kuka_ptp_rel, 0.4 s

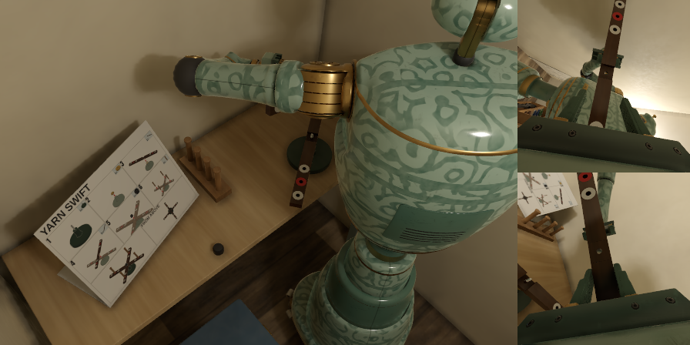R joints 7 5 -37 107 -119 50 -149, 352 128 331, 21 98 -3, 26 -3 97, 36. L joints 56 70 -91 88 -36 100 -51, 323 260 342, -21 -98 4, 26 -2 96, 62. Torso joints 502. Base. Camera -690 325 1261, 60 4 -80, 7 -100 0

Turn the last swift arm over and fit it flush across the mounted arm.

R: GRIP(25.3)
L: PTP_REL {A1 0.00, A2 -0.01, A3 0.10, A4 -1.18, A5 -0.72, A6 1.60, A7 -0.72}
